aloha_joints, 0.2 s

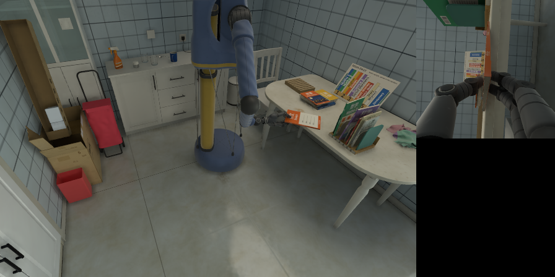R joints 9 56 -92 102 77 2 -136, 516 -336 755, 98 19 0, 0 0 -100, 5, tips 0 -14 177, 15 14 178, -15 13 178. Torso joints 818. Base. Camera -89 -1807 1754, -2 77 -64, 100 3 1
[0.161, 0.975, -1.600, 1.774, 1.346, 0.027, -2.365, 0.03, 0.000, -0.014, 0.177, 0.015, 0.014, 0.178, -0.015, 0.013, 0.178, 0.818, 0.000, 0.000, 0.000]

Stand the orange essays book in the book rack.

[0.161, 0.975, -1.599, 1.774, 1.346, 0.027, -2.366, 0.00, 0.000, 0.008, 0.166, 0.015, -0.002, 0.171, -0.015, -0.005, 0.171, 0.818, 0.000, 0.000, 0.000]
